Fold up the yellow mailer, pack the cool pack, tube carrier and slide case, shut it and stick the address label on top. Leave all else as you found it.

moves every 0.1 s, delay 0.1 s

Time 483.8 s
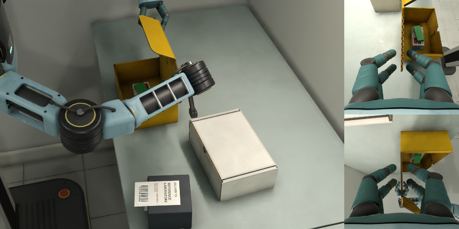C542 R502706504482571568403500475019t518482631i519518631m481518631r481482631e448666424 L481706583518571432403500474019t519517631i519482631m481481631r481517631e394664623

Rt500505500i500495500m500496500r500505500 Lt500495500i500505500m500506500
Rt500505500i500495500m500496500r500505500 Lt500495500i500505500m500506500r500494500
Rt500505500i500495500m500496500r500505500 Lt500495500i500505500m500506500r500494500
Rt500505500i500495500m500496500r500505500 Lt500495500i500505500m500506500r500494500
Rt500505500i500495500m500496500r500505500 Lt500495500i500505500m500506500r500494500
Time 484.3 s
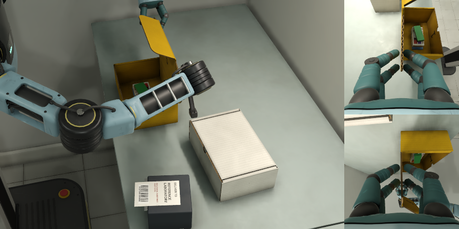C542 R502706504482571568403500475004t518490631i519511631m481513631r481490631e448666424 L481706583518571432403500474004t519509631i519489631m481490631r481509631e394664623

Rt500505500i500495500m500496500r500505500 Lt500499500i500505500m500501500
Rt500499500i500500499m500496501r500501500 Lt500498499i500503499m500504498r500496498
Ri500500499m500498500 L499500500t500495497i500507496m500509495r500492495
Rt500505498i500493497m500496498r500506497 Lt500492496i500512494m500514493r500488493
Rt500509497i500488496m500492496r500512495 Lt500491496i500513493m500515493r500487493
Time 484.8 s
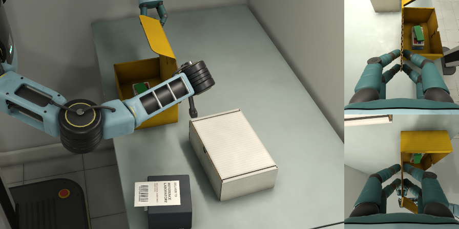C542 R502706504482571568403500475002t518491631i519509631m481509631r481492632e448666424 L481706583518571432403500474000t519507631i519492631m481491631r481507631e394664623

Rt500511496i500485494m500488494r500515493 Li500512494
R496500499500506500500 L496499499500493500500m500514494
R490500499500517500500i500485493 L490499496500482500500
R484500499500528500500 L485499493500472500500e463493522
R479500500500534500500 L482499490500466500500
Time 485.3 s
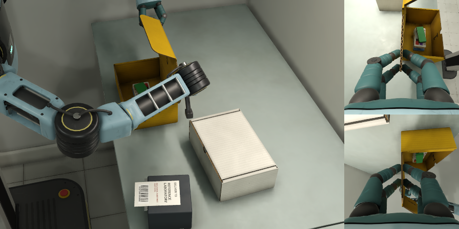C542 R500706504493571570400500491000t518494631i519508631m481508630r481494631e444666417 L480707582529571436409500458000t519507631i519493631m481492631r481506631e387663628

R478500502500536500500 L482499487500464500500
R478500506500536500500 L484500484499464500500
R478500509501535500500 L486500482499464500500
R479500513501535500500 L489500479499465500500
R480500516501535500500 L492499477499465500500
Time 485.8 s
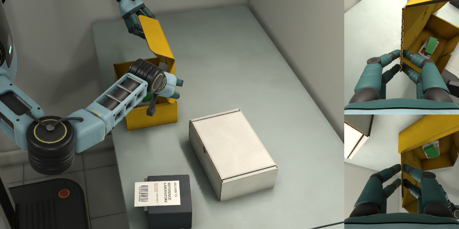C542 R492707506531572563410500544000t519494631i519508631m481507630r481493631e436662406 L473707577558572461444500417000t518506630i519492631m481492631r481506631e374658633

R483499518501536500500i500486493m500492496 L495499477499464500500
R486499520501536499500e518512524 L498499477500464499500
R488499522501536499500e525513536 L501499477500464499500t500495498
R491499523501535499500 L504499478501464499500t500496498i500515494
R493499523500534499500m500495498 L506499479501465499500
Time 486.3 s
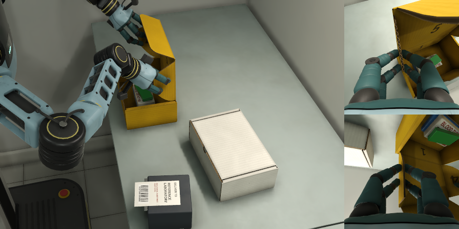C542 R488707511557571541441500581000t519495631i519509631m481505629r481490632e441665412 L472707569570571492489499401000t519504630i519489631m481493631r481508631e381661631

R495499519500527499500 L505499483501472499500e542520472
R496499513500516500500 L503499489i500517493m500512494r500485493
L501500494t500497499
Ri500484492m500498499r500519492 L500500497501499501500
Lt500498499
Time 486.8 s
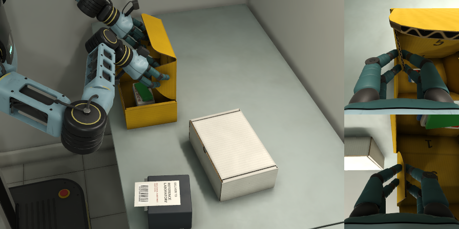C542 R487706516567571523469499595000t519495631i519509632m481504629r481488632e448670427 L474706565570570513520499402000t519503630i519488632m481494631r481508632e395667622

hold
Li500518492
R497499498499493500500t500504498i500491496m500499499r500510496 L498500502501507501500t500499500i500509497m500506498r500492497e492502505
R496498491499482500500t500500501i500501500m500499500r500499500 L497499508501518501500t500499500i500499500m500499500r500499500e475502515
R495496484499472500500t500498500i500502500m500502500r500498500 L494497516501529501500t500502500i500498500m500498500r500502500
R496492478499467500500t500496500i500504500m500504500r500496500 L492494522501535500500t500504500i500496500m500496500r500504500
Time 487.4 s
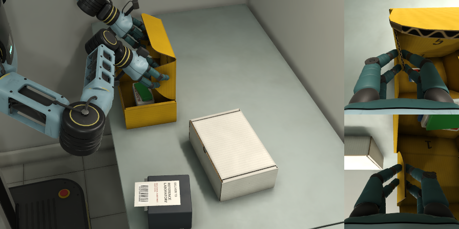C542 R486706514564571530459500591001t519493632i519510632m481505629r481487633e445668420 L473706566570571506509499400001t519503630i519486632m481492631r481509632e388667626

R497486471500465500500t500488499i500510499m500512501r500491499 L488489526500536500500t500513500i500491499m500490499r500510499
R497479464500465500500t500476498i500521499m500524501r500481498 L485482530500536500500t500525501i500481499m500476499r500521499
R499474462504472505500t500471498i500524499m500528501r500478498 L484476533496530502500t500529501i500477499m500470498r500525499
R501474464509485513500t500480500m500522501r500483499 L485472535489521506500i500484499m500479499
R504477472513497521500 L489475531481509511500i500492499m500490500
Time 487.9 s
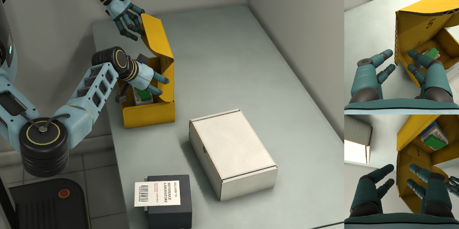C542 R484700503544572554423499564038t519472631i519527631m481524631r481472632e433660402 L468701576564572474463499407039t519526631i519471632m481473631r481526632e370660634

R506484480515507526500t500498501i500504500r500497500 L495481524476498515500
R507488486515512528500 L499487517474490518500
R506492488514514529500 L500491513474486520500
R505492489514514529500m500501500 L500492512474485521500
R505493490514514529500 L500492511474486522500
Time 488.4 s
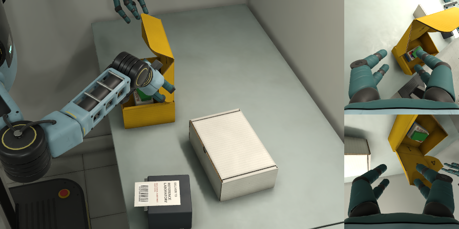C542 R487693494521570568439455565058t519462631i519537631m481536631r481463631e427657397 L465693586549570448472457414058t519537631i519463631m481463631r481537631e365657635

R508493495512512530500 L505492509475488523500
R513493502510508532500e521502516 L512493504476491525500
R519495512508503533500e534507529 L521495498478496527500e547506488
R524495521506498534500e544508543 L531495491480501528500e563505479
R524496526505495531500 L533496487482505527500e570503471
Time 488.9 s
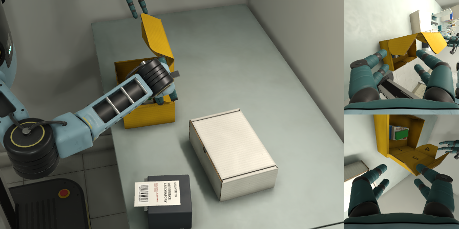C542 R491690494502564577473426562058t519463631i519537631m481537631r481463631e432658401 L469690589535564432503426433058t519537631i519463631m481463631r481537631e373659633

R520497525504494527500 L530496486485506523500
R513497518502496518500 L521497489490504516500
R505497509501498510500 L510497494495502508500
R500498503
L498499499
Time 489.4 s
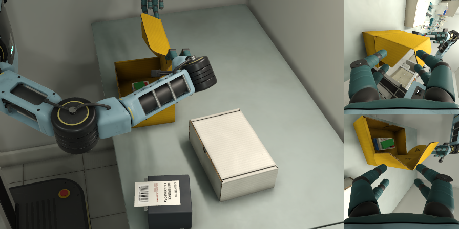C542 R499689503474556579498418557058t519463631i519537631m481537631r481463631e447661419 L480689584511555417524418448058t519537631i519463631m481463631r481537631e397660622

hold
hold
hold
hold
hold
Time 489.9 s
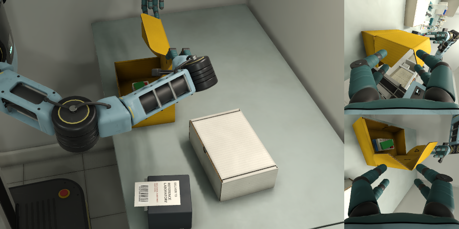C542 R499689503474555579499418557058t519463631i519537631m481537631r481463631e447661420 L480689584511555417524418448058t519537631i519463631m481463631r481537631e398660622

R499500500
hold
hold
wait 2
R494499508500501499500 L500499490500501500500
R490499517500502499500 L503499480500502500500
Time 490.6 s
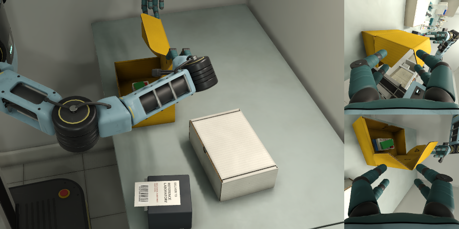C542 R499689503474555579499418557058t519463631i519537631m481537631r481463631e447661420 L480689584511555417524418448058t519537631i519463631m481463631r481537631e397660622

R487499527500502499500 L505500470501502499500
R487500531500502498500 L506501466501502499500
R487503532499501497500 L504503467502501498500
R487506528497500496500 L500506470504501497500
R483512518495500492500t500501500 L491511478508500494500
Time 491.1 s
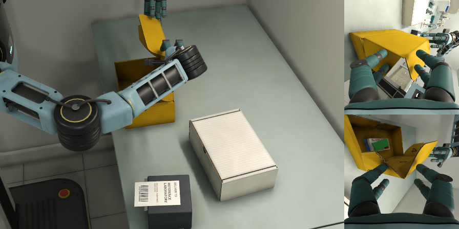C542 R493690516477558579498419559058t519462631i519537631m481537631r481463631e448661422 L483690570509557419521419445058t519537631i519463631m481462631r481537631e401661619

R477516508494500487500 L481516484511500490500
R470518500495500484500 L472518489510500488500e471500521
R465518496498500485500 L466518490508500487500
R463518494500500488500t500501500i500498500 L464518492505500489500r500499500
R464520493501500491500 L464520493502500491500m500501500
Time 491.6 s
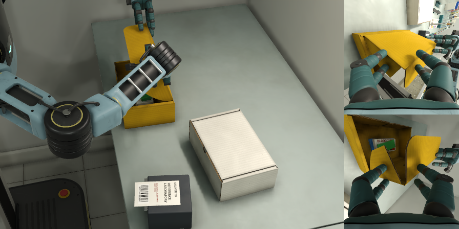C542 R482697516490565575482425563060t519462631i519539631m481537631r481463631e442661413 L472697565520566427508425434058t519537631i519463631m481462631r481539631e388661628

R466522492501499493500i500497500 L466521496501501493500r500498500
R467523490501499494500t500502500r500499500 L467522498501501494500m500503500r500497500
R471522489501499496500i500497500 L471521499501500495500i500500501
R477518490501500497500t500503500i500496500 L476518501500500497500m500503500
R487512493501500498500t500501500 L485512501m500501500r500497500
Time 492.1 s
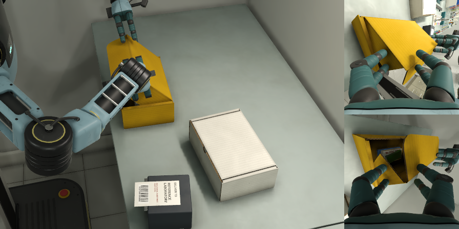C542 R470706513496565576475426562059t518463631i519539631m481537631r481463631e436662405 L460706564526565428502426433058t519537631i519463631m481463631r481538631e376663632

Ri500496500 L493506501r500496501
Rt500499500i500496500 Lm500499500
hold
R499500499
Ri500496500
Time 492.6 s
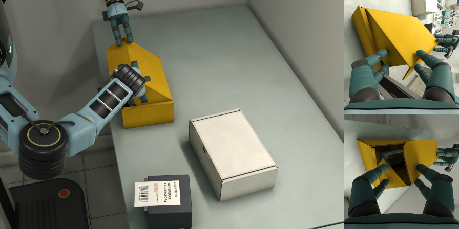C542 R468708512496564576474425561058t518463631i519538631m481537631r481463631e433662403 L457708564525565428501425433058t519537631i519463632m481463631r481538632e373663633

R499496497500499498500i500496500 Lr500496499
R499487494500496494500
R499475489500492488500
R499463485500488482500i500501500
R497458489497484478500i500502500
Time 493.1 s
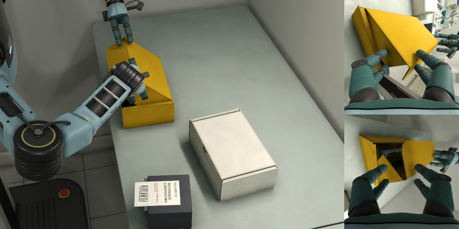C542 R468703509498565576464428560054t518463631i519534631m481537631r481463631e432661401 L457708564525565428501425433058t519537631i519463632m481463631r481537631e373663633

R494461503490479476500
R491469518482476475500i500502500
R490476529477475475500e541482539
R490481534476475476500
R489488536478473477500
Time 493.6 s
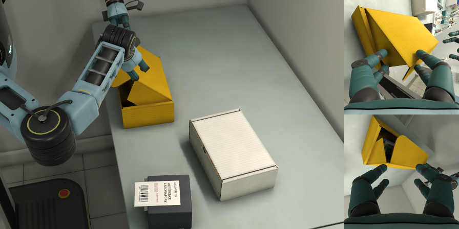C542 R465689513500579561424460552057t518463631i519537631m481537631r481463631e437655406 L457708564525565428501426433058t519537631i519463632m481463631r481537631e373663633

R488497539482469479500 Lr500497500
R488508541487465482500
R488517543490462485500
R489522543492461487500
R490523538493465488500 L498496501499500500500
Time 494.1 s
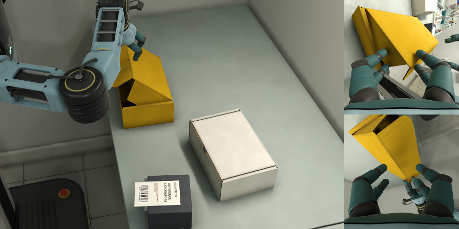C542 R460691530500591541401495512057t518463631i519537631m481537631r481463631e452649430 L457708564525565428501426433058t519537631i519463632m481463631r481537631e373664633

R492523529495473490500 L497489505496500502500
R495522518498483492500 L497479510495501502500
R498521508500492494500 L501471515495504501500
R499516501 L511470516500509497500r500501500
R499510498 L525478514509515490500r500502500e528493493
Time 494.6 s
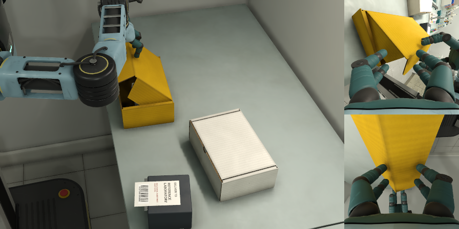C542 R458701541501594535402508480059t518463631i519538631m481537631r481463631e455652445 L457700569522561424499422437058t519537631i519463632m481463631r481535631e372662633

L536488511517519483500
L541496507521521479500
R500501499i500498500 L541502502521522477500r500501500
L539508496519522475500
L537513491518523474500
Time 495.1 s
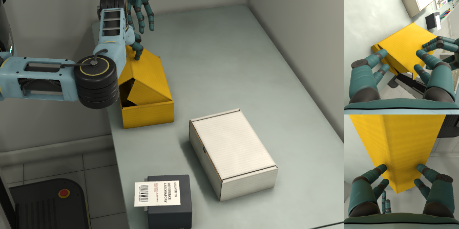C542 R458702540501594535402508480059t518463631i519538631m481537631r481463631e455653445 L474698572520574436458447426058t519537631i519463632m481463631r481536631e389661627

L536517487517523473500
Ri500497500 L535519485517523473500
L534520484516523473500
L534520484516523473500
L535521483516523473500e523507478
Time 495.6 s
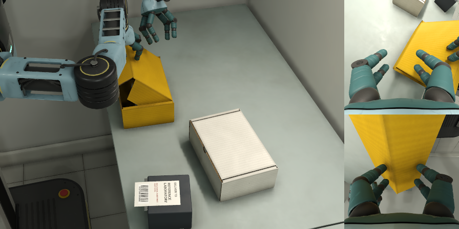C542 R458702540501594535402508480059t518462631i519538631m481537631r481463631e455653445 L488705568528579445423484438058t519537631i519463632m481463631r481537631e398663620

Rt500501500 L536524481517522474500
L536528477518521476500
L534531473519518480500
Rt501502500i500497499 L532532469520514484500
L526531469518510487500
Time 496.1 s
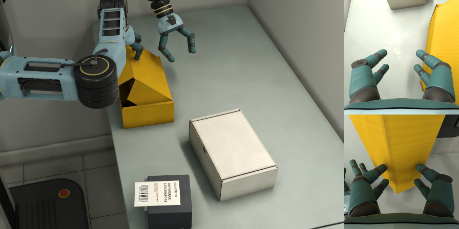C542 R458702540501594535402508480058t518463631i519537631m481537631r481463631e455652445 L504717559539581455409525467058t519537631i519463632m481463631r481537631e409667609

L517529472515507490500
Ri500498500 L507526479511505493500
L497521487
L492514494
Ri500499500 L492507497
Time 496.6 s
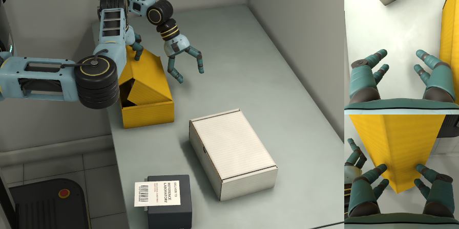C542 R458702540501594535402508480057t519463631i519536631m481537631r481463631e455652445 L510729550544583466410540481058t519537631i519463632m481463631r481537631e416670598

Rt500502500
hold
R499500499t499502500i500500501
hold
L498499499
Rt500501500 L496499499500501500500
R500502500501500498500 L495499498
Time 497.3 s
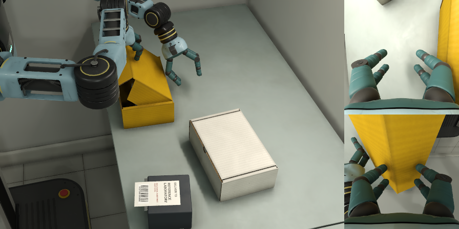C542 R458702540501594535402508480057t518463631i519536631m481537631r481463631e455653445 L508730550544583466410540482058t519537631i519463632m481463631r481537631e415671599

R502506501501501494500
R505511502502501491500
R507515502502501491500i500500499 L499500500
R510517502
R512518503500500499500
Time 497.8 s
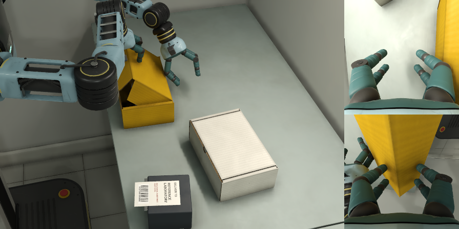C542 R461706541510592537403517481058t518463631i519538631m481537631r481463631e455653444 L507730549544583466410540482058t519537631i519463632m481463631r481537631e414671599

R511518503
R507518502501500498500t501500500
R501519500502500493500i500496501
R496519498502500488500
R492517498503500486500i500494501
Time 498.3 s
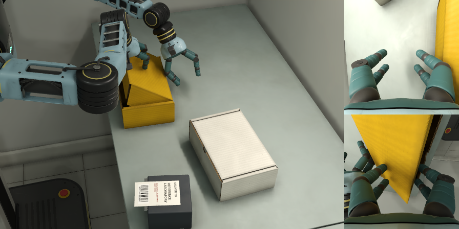C542 R464714542515591538405524482061t519463631i519541631m481537631r481463631e455657445 L508730549544583466410540482058t519537631i519463632m481463631r481536631e414671599

R491515498503500485500e500502498
R492512499503500488500i500493500e500503500 Lr500501500e500497500
R495507499t500501500i500493500
R497503500
R498502500500500499500t499502500i500493500
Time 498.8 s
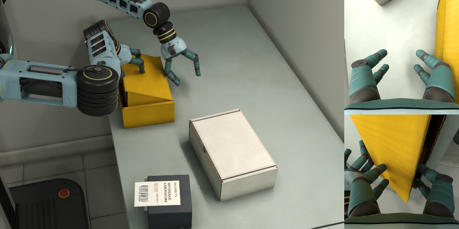C542 R461718541529587541409538483060t519461631i519538631m481537631r481463631e455658444 L508730549544583466410540482058t519537631i519463632m481463631r481537631e415670599

R499501500t499503500i500495500m500496500r500504500
Rt500507499i500491499m500491499r500509499 Lr500501500
R498499500499500504500t500504500i500495500m500495500r500505500
R495498499497500514500t501500500i500499500m500502500r500498500
R493499499495500524500t500497500i500503500m500506500r500492500 Lr500501500
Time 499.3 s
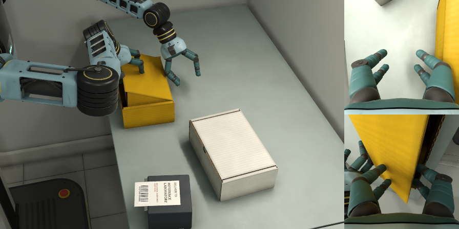C542 R461719541527588540408536482059t519461631i519537631m481533631r481468631e455658444 L508730549544583466410540482058t519537631i519463632m481463631r481537631e415670599

R493504499494500532500t500497500i500505500m500508500r500490500
R496509500494501535500t500498500i500504500m500508500r500491500
R499511500495500534500i500504500
R501510501496500528500r500497500 L500496500
R500506501498500517500 L503488501
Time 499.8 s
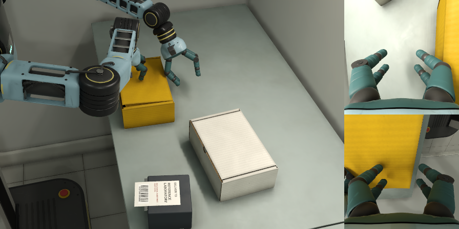C542 R459721541485594531402491481072t518454631i519543631m481542631r481457631e455661447 L508730549544583466410540482058t519537631i519463632m481463631r481537631e415670599

L506481501
R497504500 L508479502
Rt501502501 L508482502
L504489501
Rt501503502 L501495500
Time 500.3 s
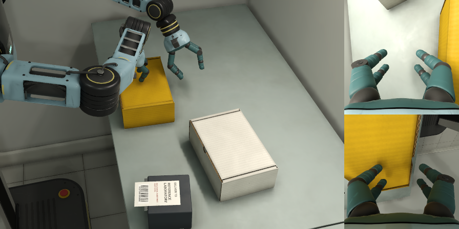C542 R459721541478593530403483482073t519454630i519543631m481543631r481457631e455663450 L511723550544583466410540482058t519537631i519463632m481463631r481537631e416667598

hold
Rt501504501
Rt501504501
R498502497500500501500t500511500i500490500m500489500r500511500 L498497503
R498496490501500497500t500512500i500489500m500488500r500512500 L494490509
R498487481502499492500i500489500m500488500r500512500 L489481517
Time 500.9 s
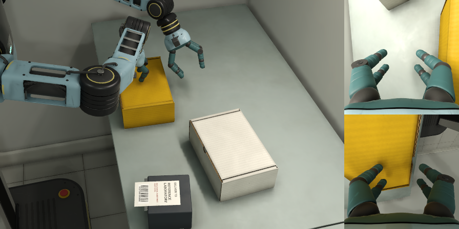C542 R459721540479593530403484482066t519458631i519540631m481539631r481461631e455663448 L511722551544583466410540482058t519537631i519463632m481463631r481537631e416667599

R501473471504499486500t500512500i500488500m500488500r500512500 L482470526500500501500
R502463466506499484500t500512500i500488500m500489500r500511500 L477464532500500502500
R504458465507500486500t500511500i500494500m500495500r500505500 L476461535e480481531
R504459469507500489500t500506500i500494500m500495500r500505500 L478464532499500502500
R504467476506500493500t500502499i500495499m500496499r500504499 L483471526499500502500
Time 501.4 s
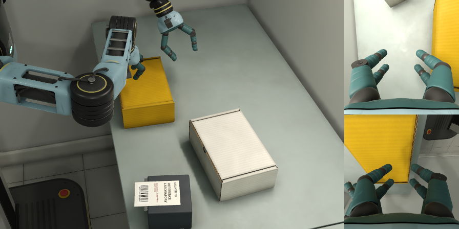C542 R460710529495593536402503481034t519475631i519525632m481525631r481475631e453657434 L504710561543583466410539482058t519537631i519463632m481463631r481537631e409662610

R503477484504499496500t500505499i500489498m500490498r500510498 L488480518
R502488492t500501500i500498500m500498500r500501500 L493489509
Ri500501500 L497496504500500501500
R500499499500500500500r500497501
hold
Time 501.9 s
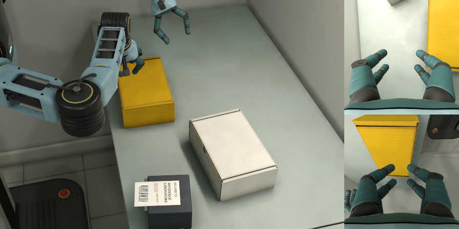C542 R462701523501591542402510481024t519479631i519520631m481520631r481480630e450653424 L499702569542584465409538482058t519537631i519463632m481463631r481537631e405658616

hold
R498499500m500501500 B500503496
B500514483
B501528465
B502541450
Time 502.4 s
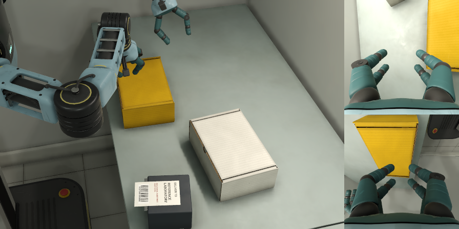C542 R462701522503591542402510484027t519478631i519522631m481522631r481478631e444653425 L500702566540584464408537485058t519537631i519463632m481463631r481537631e409658619

B502548442
B502548442
B501541450
B501527466
B500512485
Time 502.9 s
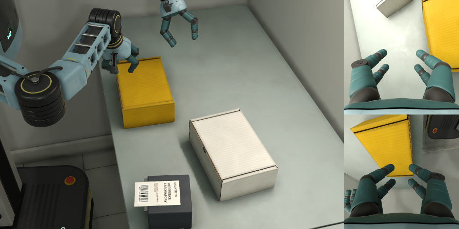C542 R459701526511591540401510503027t519478631i519522631m481522631r481478631e424653432 L505702562533584456407537502058t519537631i519463632m481463631r481537631e425658628

hold
R499500496
hold
hold
hold
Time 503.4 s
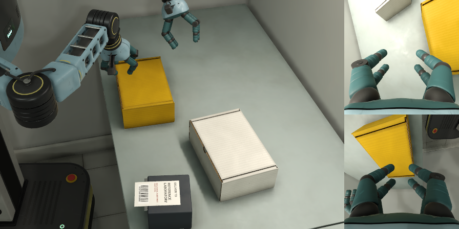C542 R459701524511591540401510504027t519478631i519522631m481522631r481478631e423653432 L506702560532584457407537504058t519537631i519463632m481463631r481537631e425658628

hold
hold
hold
R500501490499500499500
R501502480499500497500
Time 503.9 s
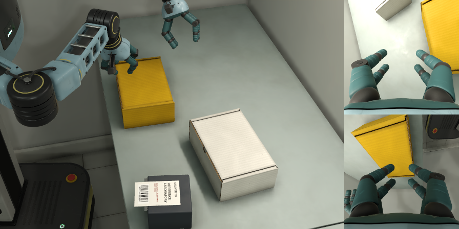C542 R459701525511591540401510504027t519478631i519522631m481522631r481478631e423653432 L506702560532584456407537504058t519537631i519463632m481463631r481537631e425658629

R503504464497501495500
R504506452496501492500
R506507443494502490500
R506508439493502488500
R506508437492502486500
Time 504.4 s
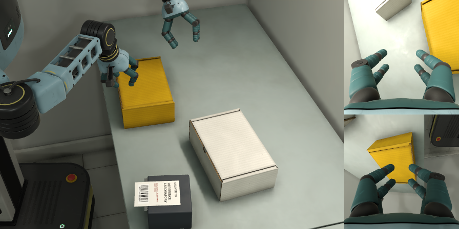C542 R461703506521591535402521505027t519478631i519522631m481522631r481478631e410654419 L506702560532584456407537504058t519537631i519463632m481463631r481537631e425658629

R505508437491502484500
R505508437490503482500
R506508437490503482500
R506509437490503482500
R506509438490503482500
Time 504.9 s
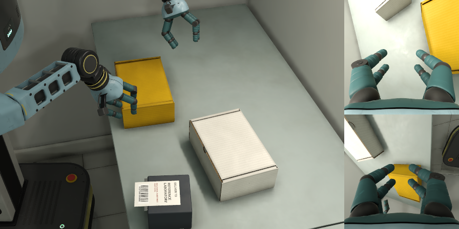C542 R465707481542587524410543505027t519478631i519522631m481522631r481478631e392654410 L506702560532584456407537504058t519537631i519463632m481463631r481537631e425658629

R505509438490503482500
R505508438491503482500
R506508437491502483500
R506508437492502484500e464497500 Le501500498
R506508439493502487500
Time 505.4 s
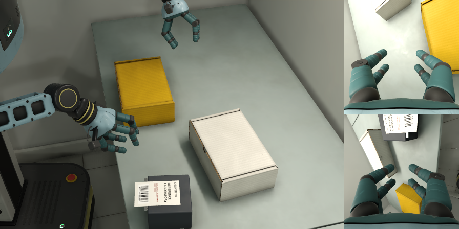C542 R468710453565575511424565501027t519478631i519522631m481522631r481478631e370652406 L506702560532584456407537504058t519537631i519463632m481463631r481537631e425658628

R505508444495502489500
R504506455496502492500
R503504467
R501502481
R500500492
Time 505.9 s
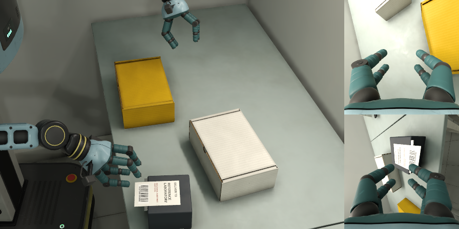C542 R471714429576565504435576497027t519478631i519522631m481522631r481478631e361651406 L506702560532584456407537504058t519537631i519463632m481463631r481537631e425658628

R500499499500500499500
hold
R499499501
hold
R499500501
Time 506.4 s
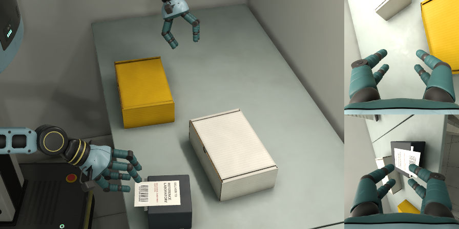C542 R472714428577564504436577497027t519478631i519522631m481522631r481478631e361651406 L506702560532584456407537504058t519537631i519463632m481463631r481537631e425658628

R499508501
R499518501
R500528501
R502533502
R506529502
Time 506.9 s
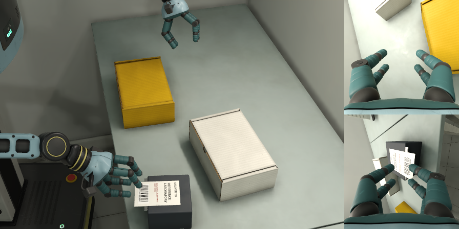C542 R472721428577564504436577497027t519478631i519522631m481522631r481478631e363652406 L506702560532584456407537504058t519537631i519463632m481463631r481537631e425658628

R508521502
R507511501
hold
hold
hold
